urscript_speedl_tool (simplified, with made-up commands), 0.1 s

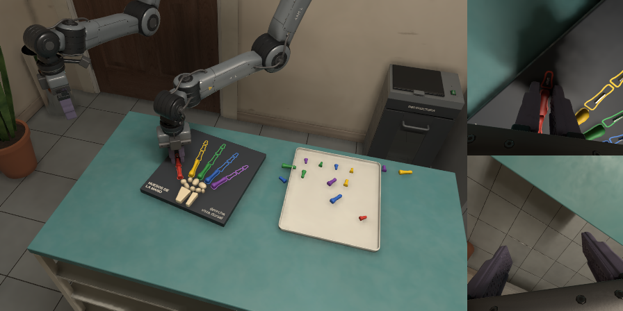R -493 705 897, 0 100 0, 46 0 -89, 94. L -175 859 828, 0 100 0, 98 0 21, 17. Base. Camera 892, 0 72 70, 100 0 0

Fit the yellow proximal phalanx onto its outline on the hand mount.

right: speedl(in_tool([0.000, 0.000, 0.000, 0.00, 0.00, 0.00]), a=5)
right: rq_move(0)
left: speedl(in_tool([0.000, 0.000, -0.020, 0.00, 0.00, 0.00]), a=5)
left: rq_move(189)
set_base([0.000, 0.000, 0.00])
